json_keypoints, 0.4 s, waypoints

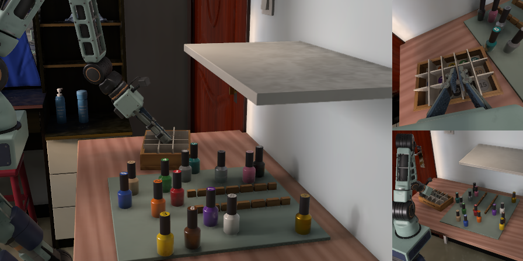R 494 124 72, 66 -12 -74, -18 -98 0, 9. Base. Camera 290 -1277 536, 20 93 -30, 98 -21 0
{"arm": {"points": [415.0, 138.0, 160.6, 496.8, 138.2, 71.5, 491.6, 109.4, 71.5]}, "base": [0.0, 0.0, 0.000]}

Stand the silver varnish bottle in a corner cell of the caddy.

{"arm": {"points": [415.0, 137.3, 164.5, 497.2, 139.5, 75.5, 491.4, 107.1, 75.5]}}
